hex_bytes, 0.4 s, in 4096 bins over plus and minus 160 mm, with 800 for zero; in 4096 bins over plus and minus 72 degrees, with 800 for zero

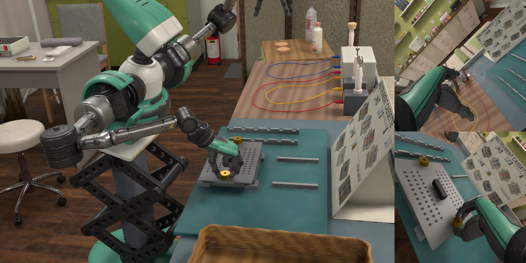R 25 694 1172, -1 100 -1, 95 1 30, 22, tips 15 28 124, 24 66 125, 7 63 125, -10 41 57, -21 41 52. L 237 356 1681, 0 100 0, -93 0 38, 96, tips 15 12 123, 21 -106 124, 4 -106 125, -13 -107 122, -28 -104 102. Base. Camera 765, -3 43 90, 100 8 0

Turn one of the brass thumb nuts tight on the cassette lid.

8007EB8018067FDCD7ED98008008008008008008008008007FA80C7F27F880B7F2800800800800800800000800800800800800800800800800800800800800800800800800800
